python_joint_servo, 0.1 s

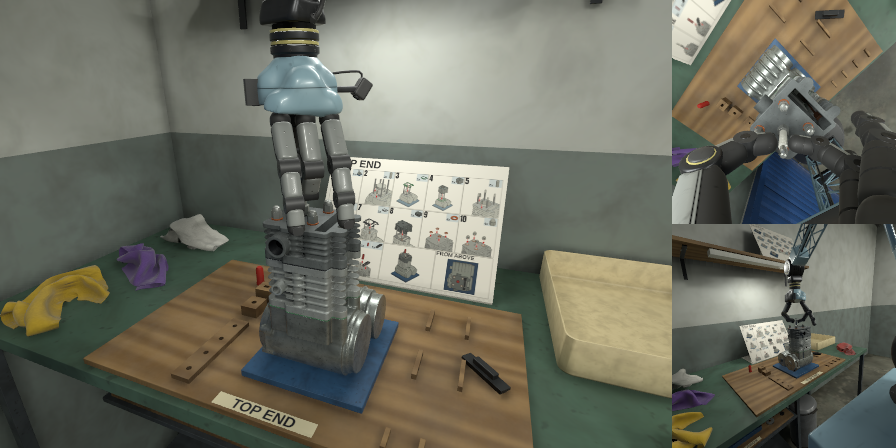R joints 11 13 -1 107 0 59 121, 625 -123 298, 1 0 -100, -68 -73 0, 12, tips 0 -20 158, 30 96 176, 0 15 159, -30 96 176. Torso joints 456. Base. Camera 204 -407 442, 82 45 -35, 48 -88 -1
arm.servo_j([0.192, 0.233, -0.025, 1.871, 0.005, 1.031, 2.107])
arm.gripper.move(0.012)
arm.move_thumb(0.000, -0.020, 0.158)
arm.move_index(0.030, 0.096, 0.176)
arm.move_middle(0.000, 0.015, 0.159)
arm.move_ring(-0.030, 0.096, 0.176)
torso.move(0.456)
base.move(0.000, 0.000, 0.000)

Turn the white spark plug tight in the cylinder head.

arm.servo_j([0.263, 0.236, 0.056, 1.868, -0.014, 1.032, 1.740])
arm.move_thumb(0.000, -0.019, 0.158)
arm.move_index(0.030, 0.115, 0.165)
arm.move_middle(0.000, 0.017, 0.159)
arm.move_ring(-0.030, 0.113, 0.166)
